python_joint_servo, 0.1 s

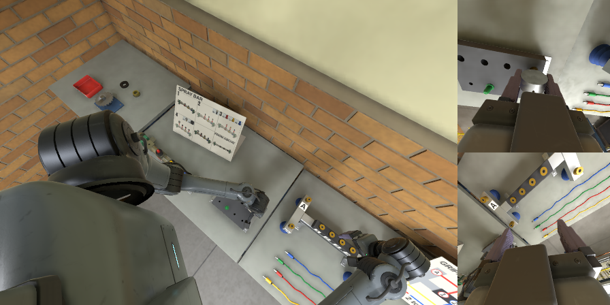R joints 24 -4 -9 76 -3 -101 12, 562 -151 311, 0 0 -100, 0 -100 0, 94. L joints -1 10 -29 75 -22 -68 79, 338 121 78, 0 0 -100, 47 -88 0, 49. Torso joints 786. Base. Camera 183 55 1046, 15 37 -91, 92 -38 0
right.servo_j([0.423, -0.078, -0.151, 1.326, -0.044, -1.756, 0.213])
right.gripper.move(0.094)
left.servo_j([-0.017, 0.172, -0.514, 1.314, -0.386, -1.184, 1.375])
left.gripper.move(0.049)
torso.move(0.786)
base.move(0.000, 0.000, 0.000)

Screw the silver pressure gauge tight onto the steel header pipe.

left.servo_j([-0.029, 0.172, -0.499, 1.348, -0.399, -1.210, 1.377])
left.gripper.move(0.041)
